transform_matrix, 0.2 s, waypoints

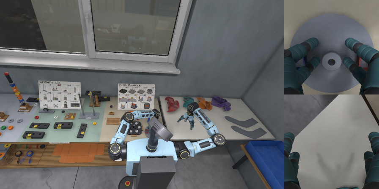R 378 -382 207, -1 0 -100, 65 76 -1, 112, tips 19 -66 131, 19 66 131, -19 66 131, -19 -66 131. L 416 -110 28, -24 -1 -97, -1 100 0, 40, tips 19 28 131, 19 -28 131, -19 -28 131, -19 28 131. Base. Camera -457 186 1236, 76 -12 -64, -7 -99 10
right matrix: -0.764 0.646 -0.006 0.378 0.646 0.764 -0.002 -0.382 0.003 -0.005 -1.000 0.207; gripper: 0.112; thumb: 0.019 -0.066 0.131; index: 0.019 0.066 0.131; middle: -0.019 0.066 0.131; ring: -0.019 -0.066 0.131
left matrix: -0.970 -0.013 -0.241 0.416 -0.012 1.000 -0.007 -0.110 0.241 -0.004 -0.971 0.028; gripper: 0.040; thumb: 0.019 0.028 0.131; index: 0.019 -0.028 0.131; middle: -0.019 -0.028 0.131; ring: -0.019 0.028 0.131
base: 0.000 0.000 0.000

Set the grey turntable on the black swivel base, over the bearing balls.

right matrix: -0.764 0.646 -0.006 0.378 0.646 0.764 -0.003 -0.382 0.003 -0.006 -1.000 0.207
left gripper: 0.032; thumb: 0.019 0.022 0.131; index: 0.019 -0.022 0.131; middle: -0.019 -0.022 0.131; ring: -0.019 0.022 0.131
